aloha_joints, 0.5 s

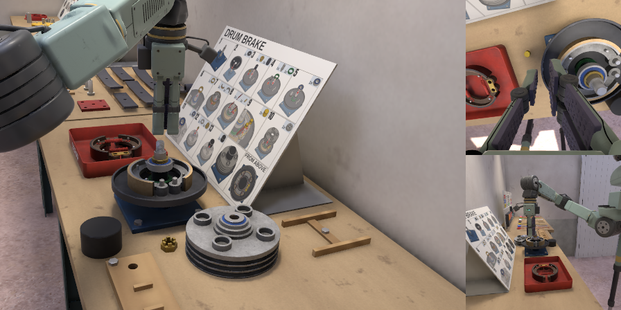R joints 44 106 -68 111 -65 101 64, 626 120 135, -1 6 -100, 16 -99 -6, 14. Torso joints 567. Base. Camera 672 -670 410, 9 92 -39, 100 -7 7
[0.768, 1.848, -1.180, 1.929, -1.134, 1.768, 1.114, 0.12, 0.567, 0.000, 0.000, 0.000]

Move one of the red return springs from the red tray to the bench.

[0.628, 1.833, -1.213, 1.950, -1.077, 1.778, 0.116, 0.12, 0.567, 0.000, 0.000, 0.000]
